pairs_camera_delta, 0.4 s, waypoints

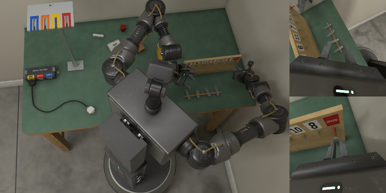R 546 -166 1617, -13 -45 88, 99 -12 8, 13. L 251 -75 1479, 60 41 69, -46 88 -12, 40. Base. Camera 1518, 3 -39 -92

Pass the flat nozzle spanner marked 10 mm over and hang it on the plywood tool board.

R: position x=+0 y=-8 z=+4 grip=-13 | L: position x=+0 y=+0 z=+0 | base forward=+0 left=+0 turn_left=+0.0
